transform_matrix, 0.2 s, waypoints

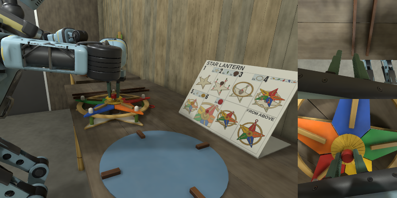R 483 -83 92, 0 0 -100, -86 50 0, 28. L 397 337 157, -1 0 -100, -20 -98 0, 28. Base. Camera 265 -899 338, 43 85 -30, 90 -44 3
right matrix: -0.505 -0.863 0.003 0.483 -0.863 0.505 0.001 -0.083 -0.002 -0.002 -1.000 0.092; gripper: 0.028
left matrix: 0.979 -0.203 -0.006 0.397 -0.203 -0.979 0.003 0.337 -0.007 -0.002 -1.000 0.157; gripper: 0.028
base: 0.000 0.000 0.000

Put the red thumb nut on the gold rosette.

right matrix: -0.680 -0.733 0.003 0.483 -0.733 0.680 0.000 -0.083 -0.002 -0.002 -1.000 0.085; gripper: 0.000
